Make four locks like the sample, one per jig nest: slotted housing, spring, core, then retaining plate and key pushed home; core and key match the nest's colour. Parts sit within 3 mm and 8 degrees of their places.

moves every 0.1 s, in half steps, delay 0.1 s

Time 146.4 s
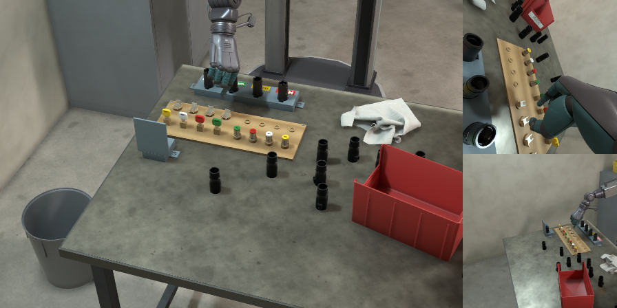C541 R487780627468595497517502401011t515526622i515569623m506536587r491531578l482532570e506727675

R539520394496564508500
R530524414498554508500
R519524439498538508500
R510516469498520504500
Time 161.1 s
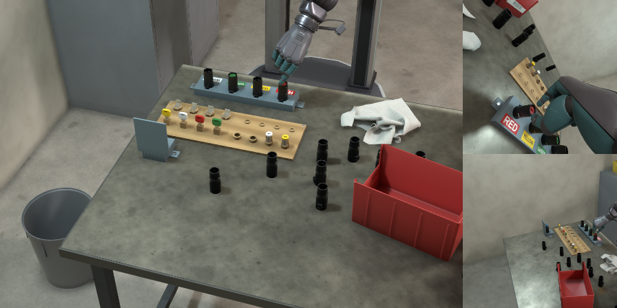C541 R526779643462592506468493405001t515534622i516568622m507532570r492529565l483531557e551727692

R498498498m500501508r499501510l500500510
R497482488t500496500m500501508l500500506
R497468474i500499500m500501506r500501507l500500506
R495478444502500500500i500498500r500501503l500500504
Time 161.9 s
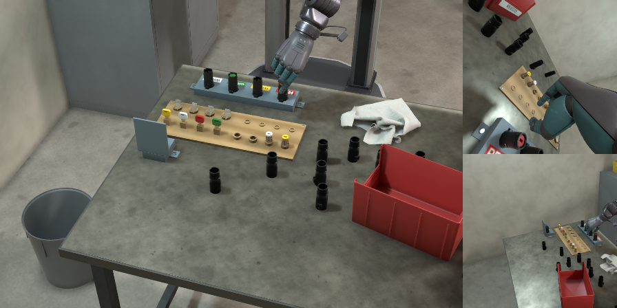C541 R525777625463592509468496405010t515526622i515569623m507534585r491531578l482532570e550726669

R497522406504498498500m499501501
R497522406m499502501
R496524412502500500500m500501501
R497526432m500501501
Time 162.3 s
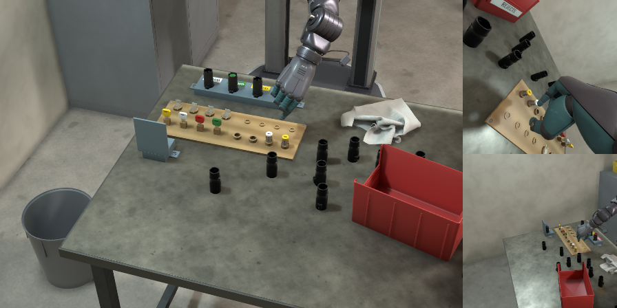C541 R525782604464592511468499405011t515526622i515569623m506536586r491531578l482532570e549730648

R498524454500498498500
R499514478
hold
R498500502500500500500
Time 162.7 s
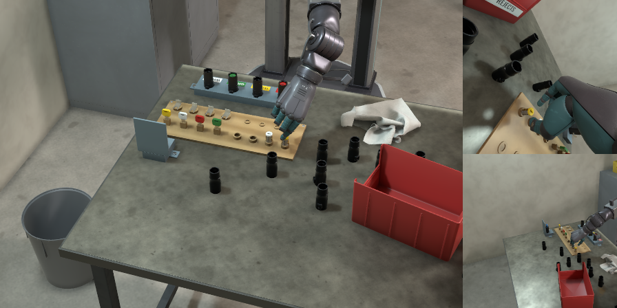C541 R525786596464593512469500405011t515526622i515569623m506536587r491531578l482532570e548733642

hold
R498500500
R498502500t500501500i500502500
R498516502t500504500i500499500
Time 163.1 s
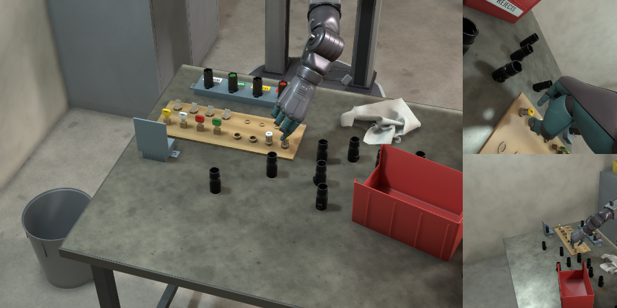C541 R525786596464593512469500405011t515527622i515569623m506536587r491531578l482532570e548733642

R498528504
R498522502t500504500i500499500
Rt500504500i500499500
Rt500504500
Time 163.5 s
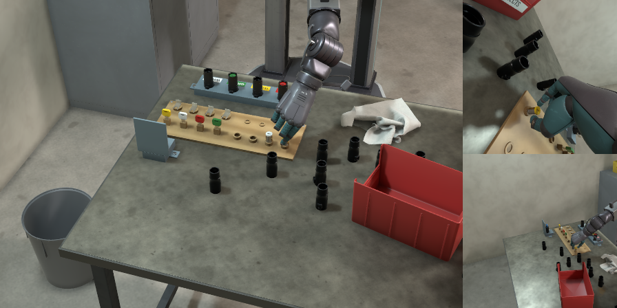C541 R525791596464593512469500405006t515531622i515568623m506537587r491531578l482532570e548737642

Rt500504500
Rt500504500i500499500
hold
Rt500503500i500499500
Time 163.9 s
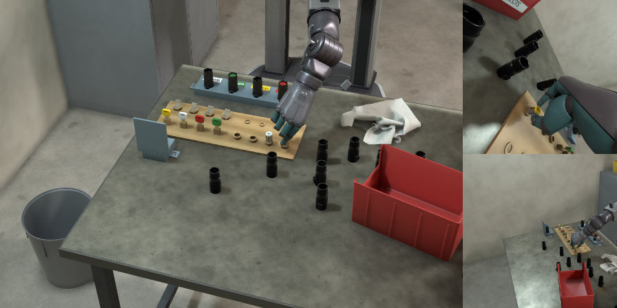C541 R525790596464593512469500405001t515536622i515567623m506537587r491531578l482532570e548737642

Rt500503500i500499500
Rt500503500i500499500
Rt500504500
Rt500499500i500501500
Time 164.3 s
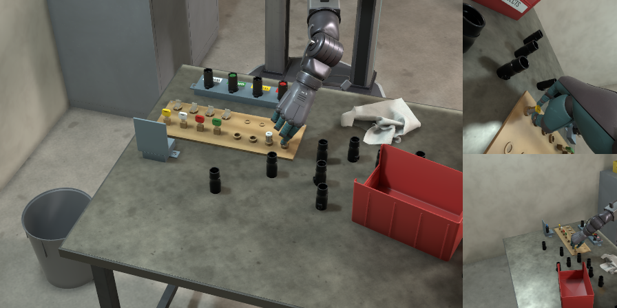C541 R525790596464593512469500405000t515538622i515567623m506537587r491531578l482532570e548736642

Rt501503498i501498500m500499499r500500498
Rt501508496i501492499m500498496r500499496l501499497
Rt501511495i501489498l502499496
Rt501510496m500498496r500499496
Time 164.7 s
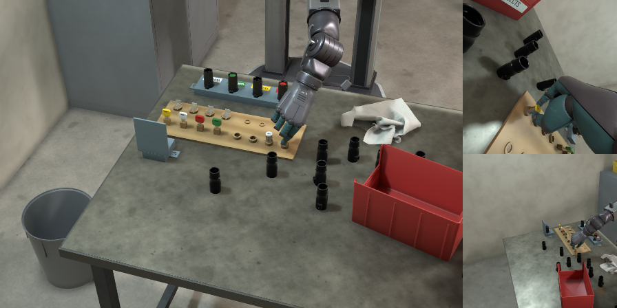C541 R525790596464593512469500405000t515539621i515566623m506535584r492531576l482531568e548737642

Rm500498496r500499496l502500496
Rm501498496r500499496l501499496
Rm501498496r500499496l501499496
Rt501510496m500499496r500499496l501499496
R498498500m500499496r500499496l501500497
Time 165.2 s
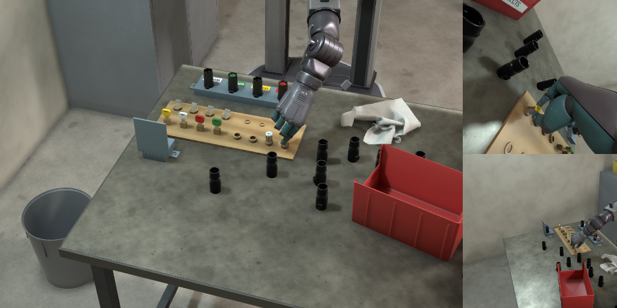C541 R525790596464593512469500405000t515539621i515565622m507533581r492529571l484530562e548737642

R498480500m500499496r500499496l500500497
R498458502m500499496r500499496
R493454520m500499496r500500496l500501498
R486466545m500499496r500500496
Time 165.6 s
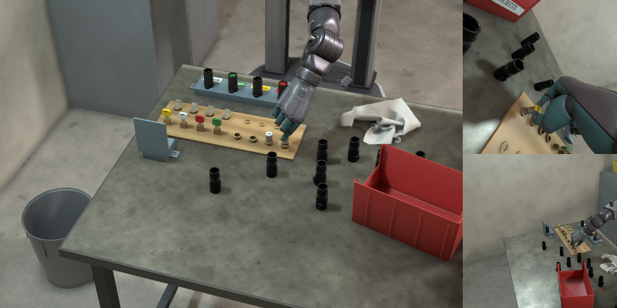C541 R525785597464593512469500405000t515539621i515566623m507533576r492528567l483530558e548731644

R477472567m500499496
R472474584
R471474594m500500497r500500497
R469474596
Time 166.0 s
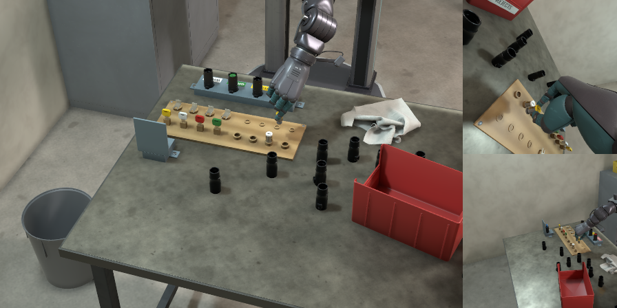C541 R520779612464593511469500405000t515539621i515566623m507532572r492528565l483531557e544725661

R469474596
R469474596502498500500
R469474594
R471478592
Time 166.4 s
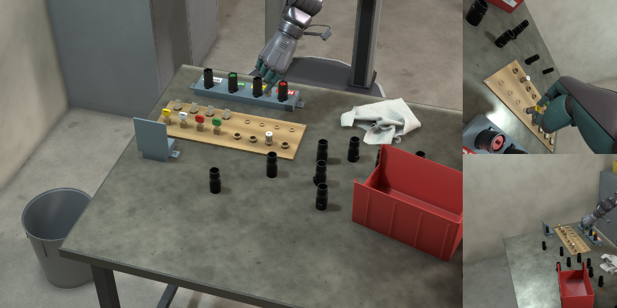C541 R514773633464593511470500404000t515539621i515566623m507532571r492528564l483531557e538720682

R474494575
R481512555
R490516531
hold
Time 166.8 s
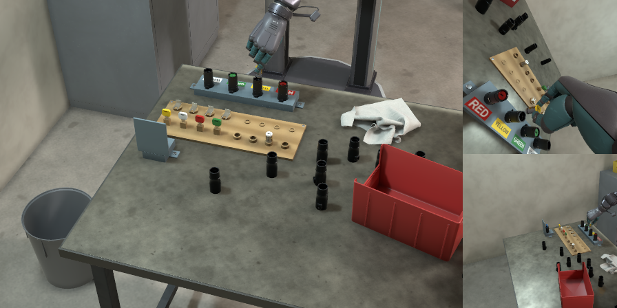C541 R509773648464593511470500405000t515539621i515566623m507532571r492528564l483531557e536720694

R498502498500500500500
R498500498t500509497i502490498
hold
R500500500498500500500
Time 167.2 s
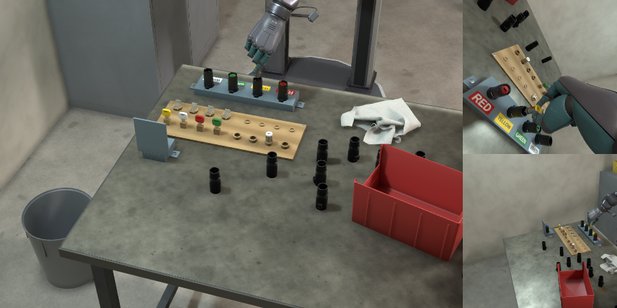C541 R509773648464593511470500405000t515539621i516565623m507532571r492528564l483531557e535720694

R500502502494500502500
R500502502492500502500
R498504504492500502500
R498504504492500502500
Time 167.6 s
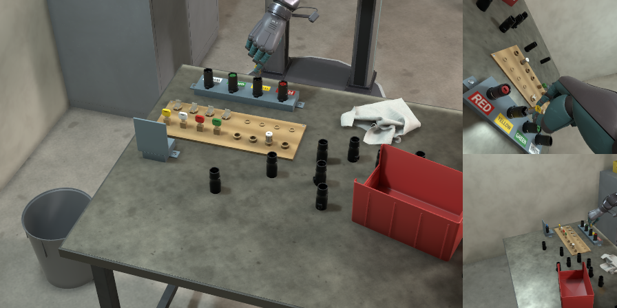C541 R509773649463593507470496405000t514539621i516565623m507532571r492528564l483531557e536722697

R500504504492500502500
R500506500
R498510500498500500500
R498512500498500500500t502510496i501491498
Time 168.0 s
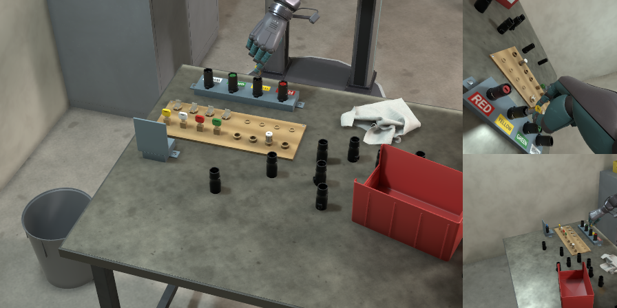C541 R509775649462592503471491405000t514539621i516565623m507532571r492528564l483531557e537724699

R498512500
R498512500
R498512500
R498512500
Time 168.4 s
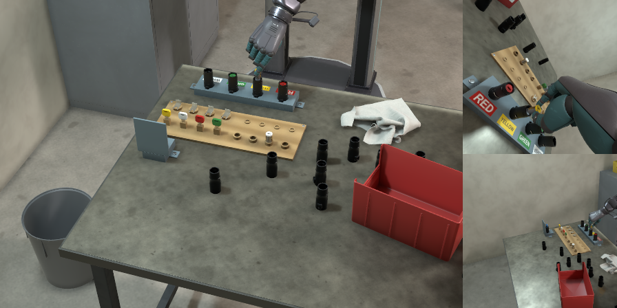C541 R509777649461592503471490405000t515539621i516566623m507532571r492528564l483531557e537726699

R498512498
R498510498
R500506500
hold
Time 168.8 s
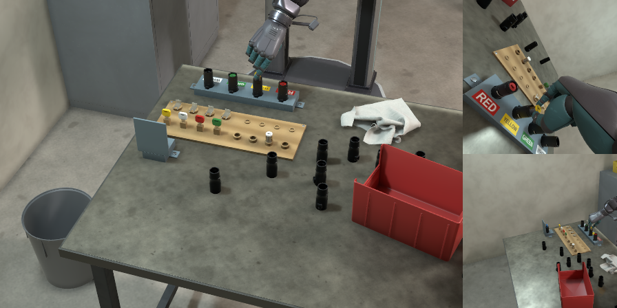C541 R509779649461592503470490405000t515539621i516566623m507532571r492528564l483531557e537728699

hold
hold
Rt501505498i500495499r500500499
R498500498500498500500t500499500i500499500r500500499l500500499
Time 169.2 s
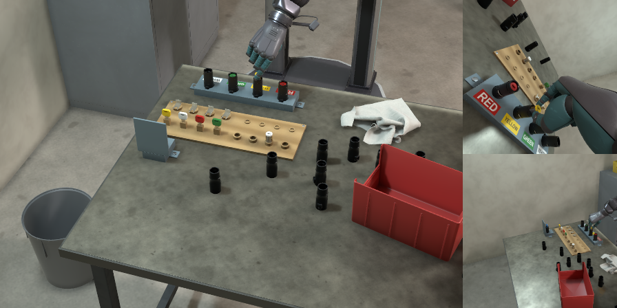C541 R509779649461592503471490405000t515539621i516566623m507532571r492528564l483531557e537728699

Ri500501500r499500500l500500499
R498500500500502500500r499500500l500500501
Rt500499500i500501500r500500501l500500501
Ri500501500r501500500
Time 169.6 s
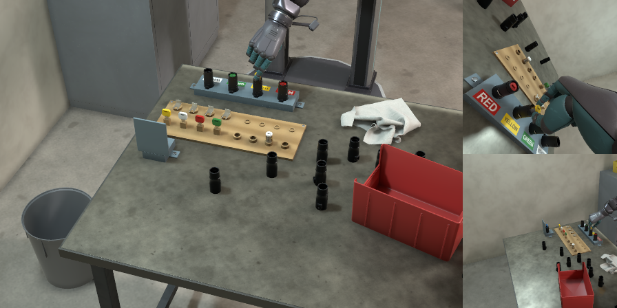C541 R509779649461592503470490405000t515538621i516568623m507532570r492528565l483531556e537728699

Rt500497500i500503500
Rt500497500m500500501r500501500
Rt500493500i499503500m500500506r499501506l500500505
R498498496t500491500i499502500m500502511r499501505l500500509
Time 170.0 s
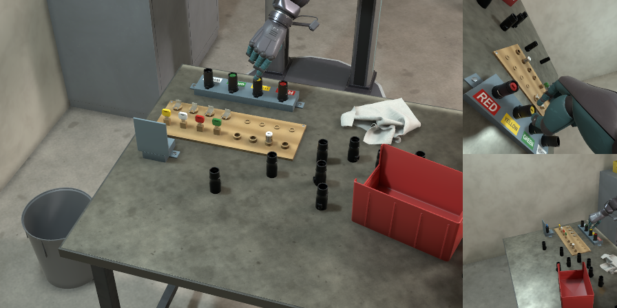C541 R509779649461592503470490405002t515534621i516570623m507532572r492529566l483531557e537728699

R499480486m500501508r499502510l500499508
R500466470l500501507
R503478440504500498500i500499500m500501503r500501506
R506502414506500498500i500498500m500501503r500501503l500502504
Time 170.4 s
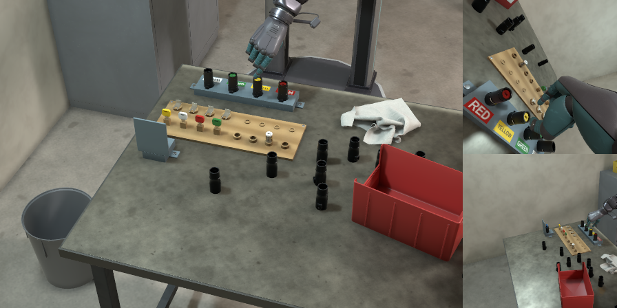C541 R510775642462592504470491405011t514527621i515572623m507533580r492531576l482531567e537724692

R509518401506500500500i500497500
R511522399504500498500t501499501m499501503l500501503
R509522401504502498500m499501503
R509522401504502498500
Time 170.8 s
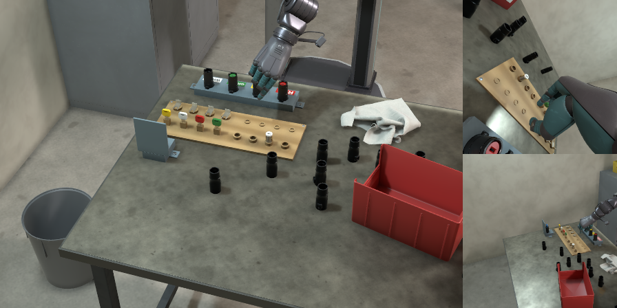C541 R512779621463592508469496405011t515526622i515569623m506534584r492531578l482532570e538727669

R509522403504500498500m500501502
R509522407504500498500m500502502
R506524428
R503524450502500500500
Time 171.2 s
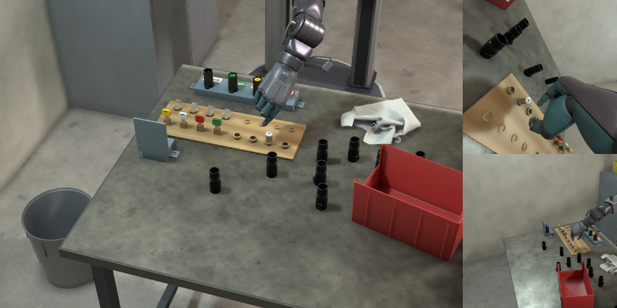C541 R515784602464593512468500405012t515526622i515569623m506536587r492532578l482532570e540731648

R501516476
hold
hold
hold
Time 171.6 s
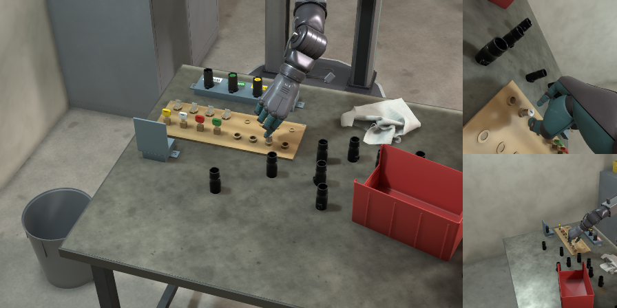C541 R515786599464592512469500405012t515526622i515569623m506537587r492532578l482532570e540733644

R498516504t500502500i500501500
R498528504t500506500i500498500
R498522502
Rt500505500
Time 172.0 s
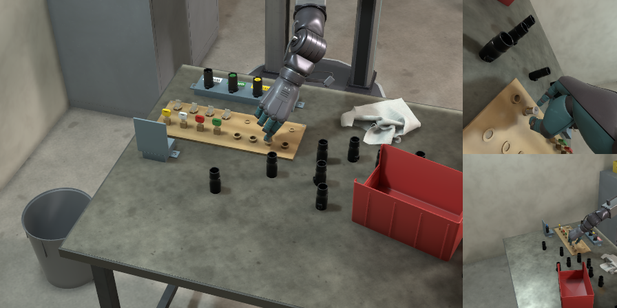C541 R515790600464592512469500405007t515530622i515568623m506537587r492532578l482532570e540736645

Rt500505500i500497500
Rt499505500i500497500
Rt499505500i500497500
Rt500504500i501496500
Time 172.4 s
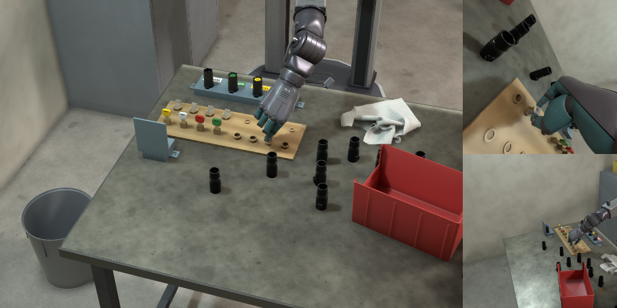C541 R515790600464592512469500405001t515535622i515565623m506537587r492532578l482532570e540736645

Rt500500499i500499500
Rt501505498i501495499m500499499
Rt501510496i501491498m500498496r500499496l501499497
Rt502513495i502488497l501499496
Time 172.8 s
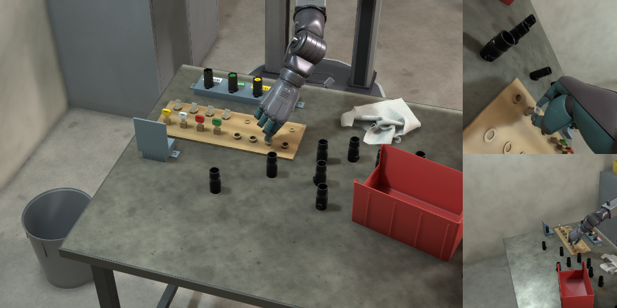C541 R515790600464592512469500405000t515536622i516563622m506536586r492531578l482532569e540736645

Rm500498496r500499496l502499496
Rm500498496r500499496l502499496
Rt501511496m501498496r500499496l501499496
R498496500m501499496r500499496l501499496
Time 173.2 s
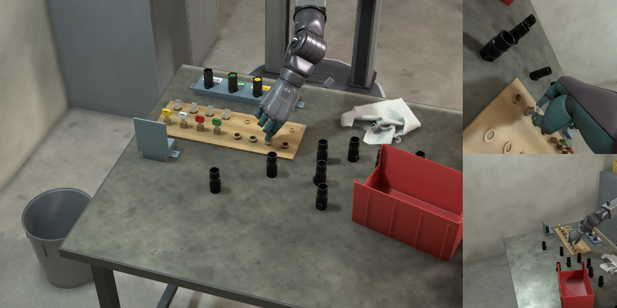C541 R515790600464592512469500405000t515537621i516563622m506533581r492530573l484531564e540736645

R498478500m500499496r500499496l501499496
R496456504m500499496r500499496
R485456523m500499496r500499496l500500498
R470470546t502511496m500499496r500499496
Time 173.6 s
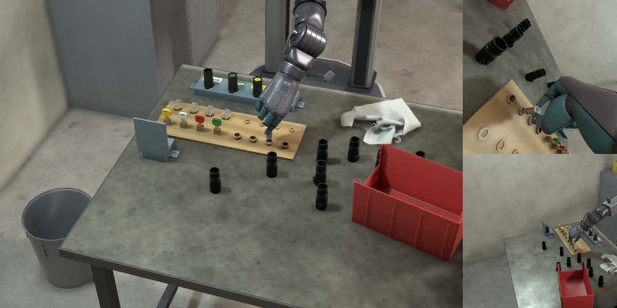C541 R514783602464592512469500405000t515537622i516563622m507532576r492529569l484530559e539730647

R453476566
R442478583m500500497r500500496l500501499
R440478589
R440478589
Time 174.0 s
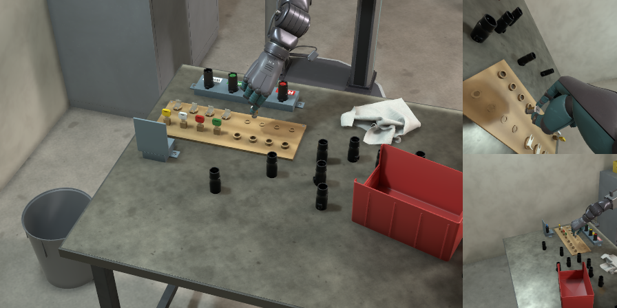C541 R503779618464593512469500405000t515537622i516563622m507532572r492528566l483530557e530726664

R440478589m500500497r500500497l500501500
R438480589
R438480589
R440480589
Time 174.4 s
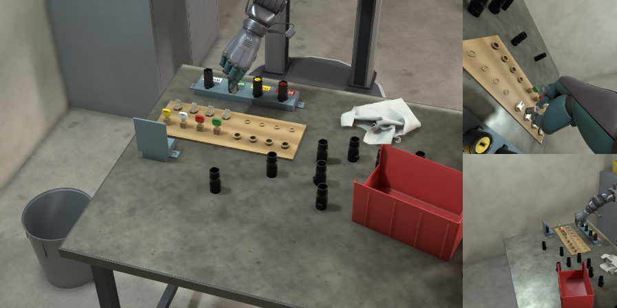C541 R490774637464593512469500405000t515537622i516563622m507532570r492528564l483531557e519721683

R440480589
R440482587
R452498571
R465514552
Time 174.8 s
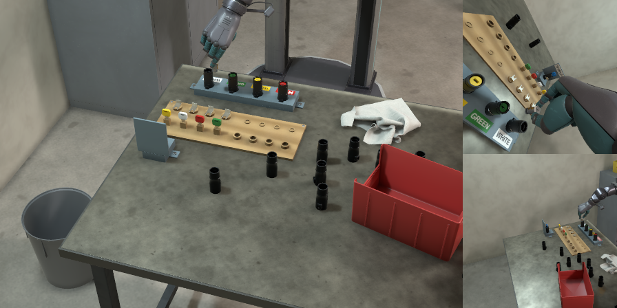C541 R478771655464593512469500405000t515537622i516563622m507532570r492528564l483531557e510719699

R481516527
R492506508
hold
hold
hold
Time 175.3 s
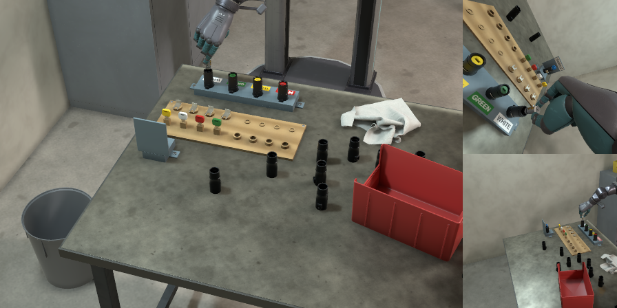C541 R476773659464592512469500405000t515537622i516563622m507532570r492528564l483531557e509720702

hold
hold
hold
R498502498
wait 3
R500500500498500500500
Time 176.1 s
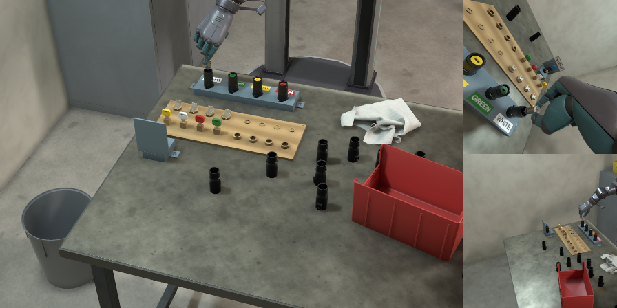C541 R476773659464592512469500405000t515537622i516563622m507532570r492528564l483531557e509720702

R500504500496500502500
R500508502496500504500
R500510500496500504500
R498510500
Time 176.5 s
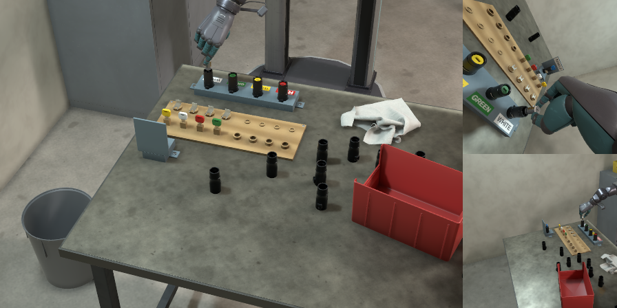C541 R476774659462592509469497405000t515537622i516563622m507532570r492528564l483531557e510722704

R498512500
R498512500
R500512500
R500512500
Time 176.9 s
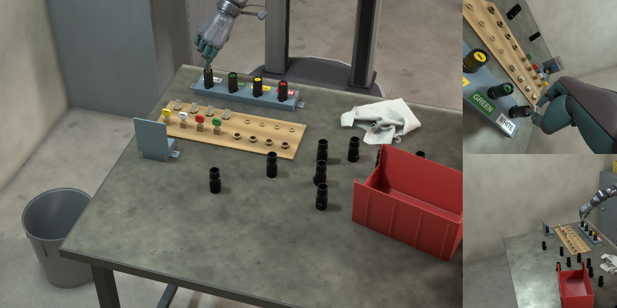C541 R476777659462592509469497405000t515537622i516563622m507532570r492528564l483531557e510724704

R498512498
R498512498
R498510500
R500506500
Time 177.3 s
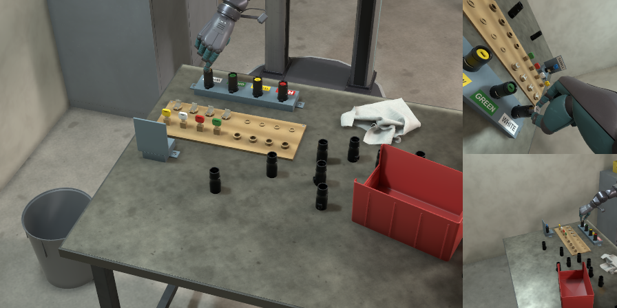C541 R476779659462592509469497405000t515537622i516563622m507532570r492528564l483531557e510726704

hold
hold
hold
R498500500500498500500t501506498i500494499r500500499
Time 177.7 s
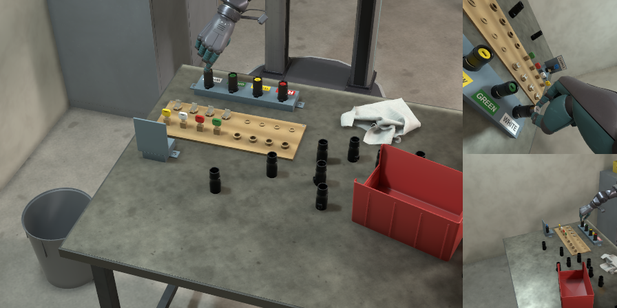C541 R476779659462592509469497405000t515537622i516563622m507532570r492528564l483531557e510726704

Rt500501500i500499500r500500499
Rt500499500i500501500r499500500
R500500498500502500500t500499500r499500500
Rt500499500i500501500r500500499
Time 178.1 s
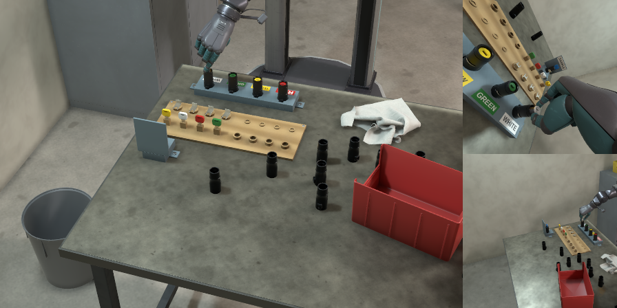C541 R476779659461592509469496405000t515535622i516565623m507532570r492528564l483531557e510726704

Rt500499500i500501500r501500500
Rt500497500i500504500
R498500500i500503500
Rt500494500i500504500m500500503r499501505l500501504
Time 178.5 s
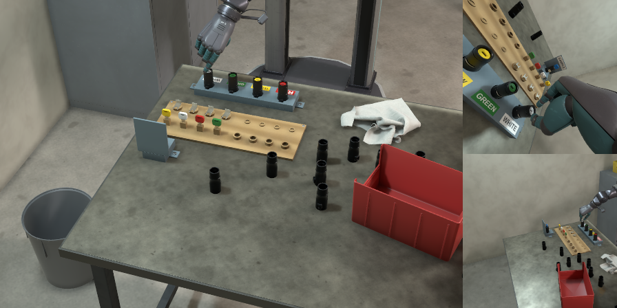C541 R476779659461592509469496405002t515533622i516567623m507532570r493528564l483531557e510726704

Rt500494500i499503500m500502510r499501506l500500508
Rt500495500m500501508l500500510
R494492492t500504500i499499500m499504514r499502510l500501510
R483474483500500496500i500495500r499502507
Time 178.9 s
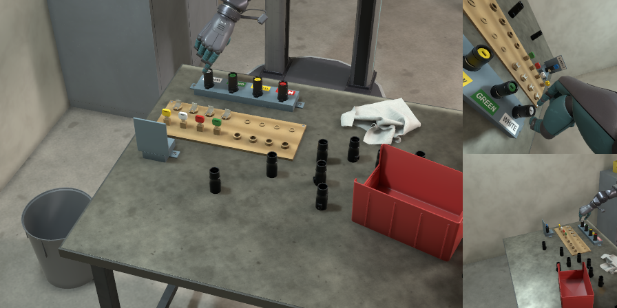C541 R475779658461592509469496405009t515528622i515570623m507533580r492530573l482531566e509726703

R464480468500502492500i501492499l500501505
R443508449499504488500t500505499i500497500m500501501l500500501
R431538439499504486500t500501500i500501500m500501500l500500501
R431554441497502488500i500501500
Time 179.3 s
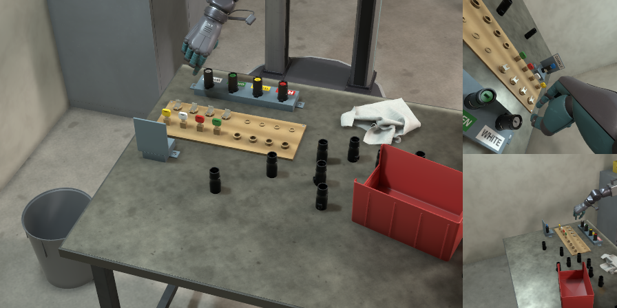C541 R465780649469595510466499406001t515534622i515565623m506536586r491531578l482532570e497726693

R441556451497502490500i500497500m500500501
R456550462498502492500i500497500
R473532475498502494500i500499500
R488514491i500501500
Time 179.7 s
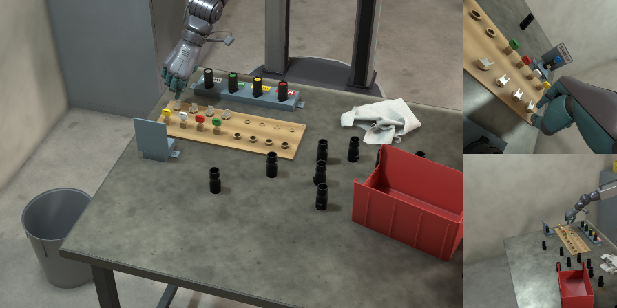C541 R456790640476597509465500406001t515534622i516563622m506536587r491531578l482532570e486734684

R498502498500500500500t500505498i500496499m500500499r500500499l501500500
R500500500t500499500i500499500m500500499r500500499
R500500500t500503499i500497499
R500504500t501506498i501494499m500499497r500499497l501500498
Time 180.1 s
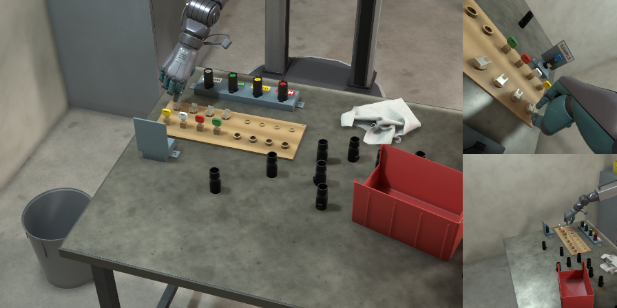C541 R456790640476597509465500406000t515535621i516561622m506536586r491531578l482532570e485734684

R500510500500502500500t501510497i501490498m500498496r500499496l501499496
R500516498t501509497i501491498m500498496r500499496l502499496
R500516498500502500500t499493502i499506501m500501503r500501502l500501502
R500512500m500501503r500501503l500501502
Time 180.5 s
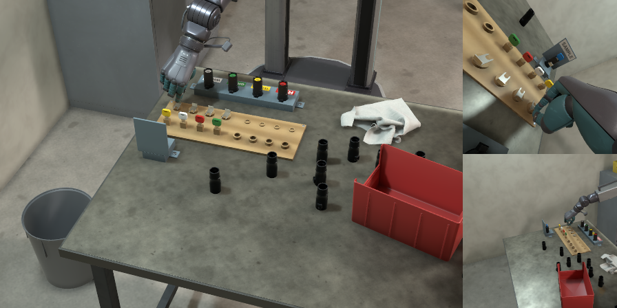C541 R456793640476597510464500407000t516541619i517554621m506535583r491531575l483531566e486737683

Rt499491503i499508502
Rt500496501m500501501l500501502
Rl500500503
Rl500500502
Rt500505500i500497499
R500500498500498500500i501495499
